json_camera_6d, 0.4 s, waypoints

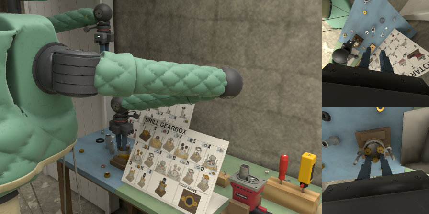R -182 183 1533, -1 95 32, 80 20 -57, 25. L -273 -243 1612, -1 95 32, 31 -30 90, 25. Base. Camera 762, 1 -95 -32
{"right": {"position": [-0.182, 0.183, 1.533], "rotation": [0.602, -0.245, 0.760, 0.799, 0.201, -0.567], "gripper": 0.025}, "left": {"position": [-0.273, -0.243, 1.612], "rotation": [-0.951, -0.111, 0.290, 0.310, -0.298, 0.903], "gripper": 0.025}, "base": [0.000, 0.000, 0.000]}

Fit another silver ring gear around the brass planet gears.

{"right": {"position": [-0.191, 0.161, 1.529], "rotation": [0.568, -0.252, 0.784, 0.823, 0.190, -0.535], "gripper": 0.025}, "left": {"position": [-0.274, -0.242, 1.612], "rotation": [-0.951, -0.113, 0.289, 0.310, -0.298, 0.903], "gripper": 0.025}, "base": [0.000, 0.000, 0.000]}
